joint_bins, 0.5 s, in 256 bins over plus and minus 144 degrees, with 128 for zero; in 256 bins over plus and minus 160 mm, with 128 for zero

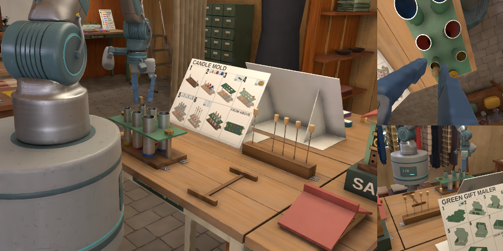R joints -59 39 105 0 36 -15, 309 465 169, 0 0 -100, -96 27 0, 30. Torso joints 283. Base. Camera 60 -791 522, 31 89 -33, 95 -32 3

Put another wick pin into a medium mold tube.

129 124 127 128 133 127 85 128 128 128 128
